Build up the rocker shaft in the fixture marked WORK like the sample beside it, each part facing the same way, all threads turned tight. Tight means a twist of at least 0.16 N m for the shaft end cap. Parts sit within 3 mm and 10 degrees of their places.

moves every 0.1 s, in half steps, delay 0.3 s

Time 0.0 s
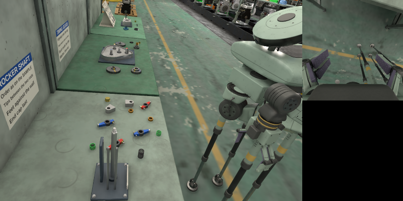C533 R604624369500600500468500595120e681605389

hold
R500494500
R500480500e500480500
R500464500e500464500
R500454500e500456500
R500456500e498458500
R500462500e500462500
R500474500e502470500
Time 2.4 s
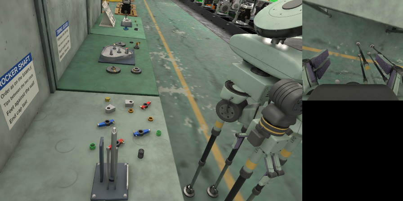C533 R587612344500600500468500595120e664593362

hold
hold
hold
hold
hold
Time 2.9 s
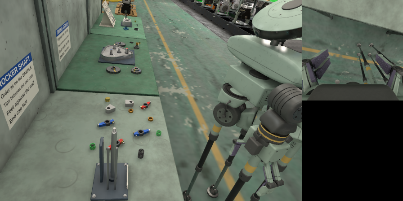C533 R585611340500600500468500595120e662593360

R486504506498496500460
R470508514496492500460e494470506
R454514524494488500460e490446514
R440518531492484502460e478450504
R424520537490480502460e460462484
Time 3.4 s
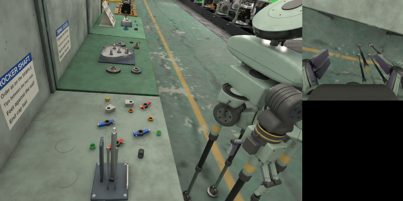C533 R582612341500600499465501594116e661590360

R412524541488476502460e440472465
R410526543488476504460e428484455
R410526545488476506460e416498447
R410526545488476506467e402504445
R410524541490478506500e396504451
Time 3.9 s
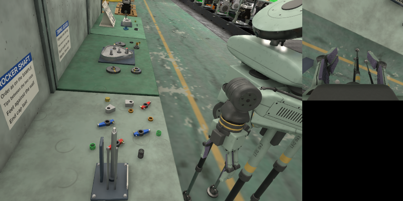C533 R561618351500599489448510585073e648579355

R408524543488478506500e388496461
R410526543488476506500e384496471
R410526543488476508500e378508475
R410524543488476508500e380498487
R410524543488478508500
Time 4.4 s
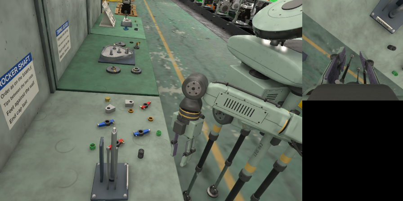C533 R536625364500597477430516569040e618579343

R410524543488478510500
R410526543488478510500e382506515
R410526543488478510500e380516519
R410526543490478510500
R410524543488478512500
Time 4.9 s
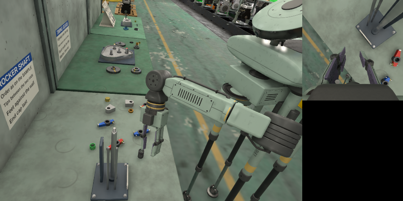C533 R511632376500594466415518550040e585577344

R410524543488478512500
R412524541488478512500
R410526541488480512500
R410526541488480514500e415514563
R410528541488480514500e417518569
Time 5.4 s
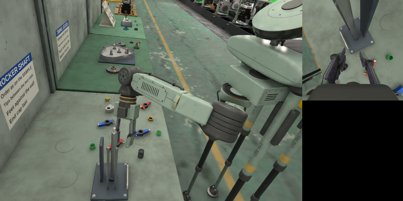C533 R486639388500590456405514529040e555578357

R414532541488480514500e423526569
R430534533490484512500e439528559
R446534524492486512500e456518552
R462528514494490510500e472510538
R474522510496494506500
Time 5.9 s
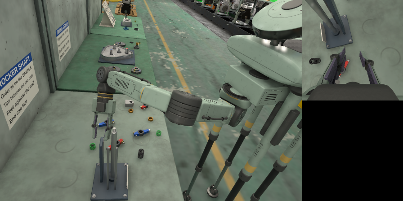C533 R463648399499584446401505510040e533585375

R484516506498496504500
R490510502
R496506500
hold
hold
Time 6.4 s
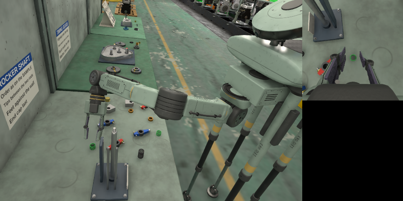C533 R456653402499582443400500503040e527588382

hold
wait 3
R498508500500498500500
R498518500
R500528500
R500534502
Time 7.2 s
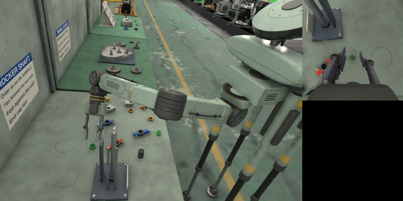C533 R456654402499582443400500503040e527588382

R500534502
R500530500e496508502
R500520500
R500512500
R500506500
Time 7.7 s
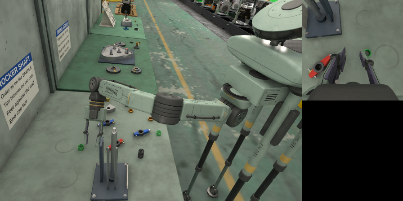C533 R456663402499582443400500502040e526593382

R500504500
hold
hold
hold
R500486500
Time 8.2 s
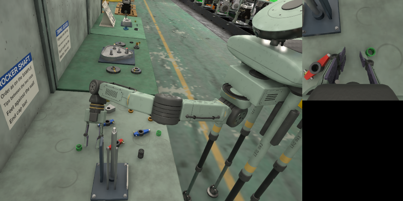C533 R456665402499582443400500502040e525593382

R498470500
R488456498
R476450494
R462464492
R452484490e486502530
R456494490
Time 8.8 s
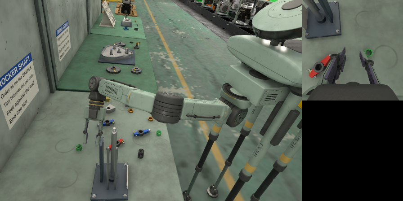C533 R454657402499582443400500502040e526590384

R466496492
R480500496
R486500498
R492500500
hold
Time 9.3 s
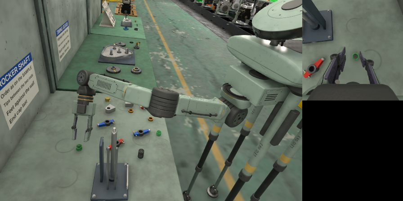C533 R444653400499582443400501502040e522592390

R500500498
hold
hold
hold
hold
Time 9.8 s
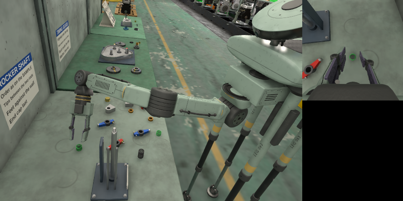C533 R443654399499582443400500502040e522593391

R500508500
R500518498
R498528498
R498536498
R500534500
R500530500500500502500
R500522500
